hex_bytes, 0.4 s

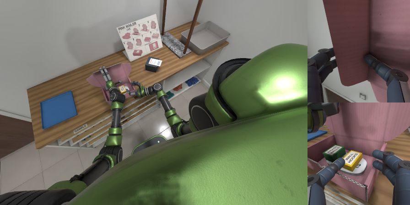R -190 701 474, -83 24 51, 52 -1 86, 53, tips 0 -36 146, 12 34 147, -12 35 147. L -358 562 517, -44 -44 78, -33 89 32, 45, tips 0 20 146, 12 -43 147, -12 -40 147. Base. Camera 1594, 0 90 43, 100 0 0

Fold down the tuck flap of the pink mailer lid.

8017FC80380080080093380080080080080080080080080083392577A8517E9832EEF80071D7868008E47D98008DC7DB800800800
